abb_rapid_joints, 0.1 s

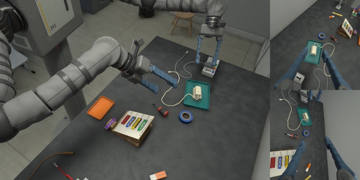R joints 78 46 -76 118 -151 75 137, 616 -98 249, 67 35 -66, 71 0 71, 75. L joints 67 25 -40 50 -128 103 86, 731 182 181, 16 -63 -76, -97 -25 0, 55. Camera 712 -576 792, -26 59 -77, 91 41 1
T_ROB_R: MoveAbsJ [78.1,46.1,-76.0,118.1,-150.6,75.0,136.9], vmax, fine, tool0;
T_ROB_R: g_MoveTo 75.4;
T_ROB_L: MoveAbsJ [67.5,24.9,-39.7,50.3,-128.1,103.1,85.9], vmax, fine, tool0;
T_ROB_L: g_MoveTo 55.4;

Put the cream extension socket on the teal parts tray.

Stop;
